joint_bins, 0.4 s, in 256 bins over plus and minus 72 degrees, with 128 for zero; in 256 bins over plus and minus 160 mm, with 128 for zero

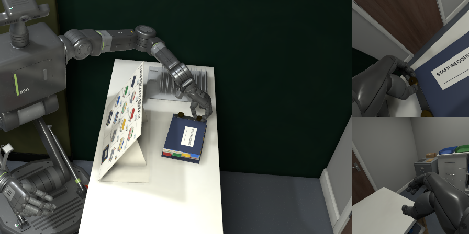R joints 95 67 -99 112 14 -24 133, 589 -206 201, 46 71 -53, 89 -35 29, 35, tips 15 22 124, 24 72 125, 7 72 125, -10 40 66, -21 39 60. L joints 9 77 -2 101 49 -70 54, 453 556 56, 0 0 -100, -79 -61 0, 15, tips 16 -31 124, 24 -63 126, 6 -60 125, -10 -40 64, -21 -39 58. Torso joints 234. Base. Camera 1427 -525 1383, -53 51 -68, 63 77 9

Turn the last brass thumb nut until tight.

128 128 128 128 128 128 128 93 128 128 128 128 128 128 128 128 128 128 128 128 128 128 128 104 132 150 120 156 149 79 1 127 128 129 128 130 127 128 128 128 128 128 125 129 127 126 128 128 128 128
